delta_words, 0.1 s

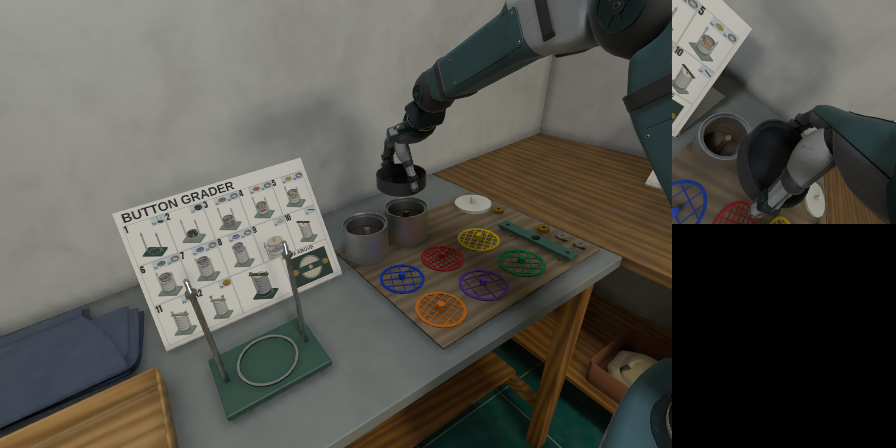R 104 366 790, 0 100 1, -36 0 93, 96, tips 15 -18 120, 21 106 123, 4 103 125. Base. Camera 586, -6 51 86, 99 11 0

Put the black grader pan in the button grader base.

R left 41 up 17 near 42 ccw 4 close 3t498510502i499486504m500489501
